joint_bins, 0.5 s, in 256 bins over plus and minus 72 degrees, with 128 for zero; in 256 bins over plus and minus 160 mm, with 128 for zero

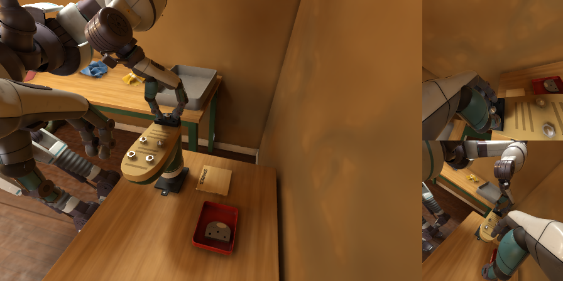R joints -4 92 59 119 131 -84 -44, 484 -375 394, -1 0 -100, 16 99 0, 72, tips 21 12 153, 30 105 155, 6 104 154. L joints 155 21 -107 130 81 -88 127, 544 -50 303, 0 -2 -100, -94 -33 0, 30, tips 21 -33 153, 34 -83 155, 9 -83 154. Torso joints 387. Camera 699 -570 632, -2 77 -64, 100 6 5

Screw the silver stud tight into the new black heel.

128 128 128 128 128 128 128 155 128 128 128 128 128 128 128 128 128 128 112 124 105 170 108 192 65 128 128 128 128 128 128 128 128 128 128
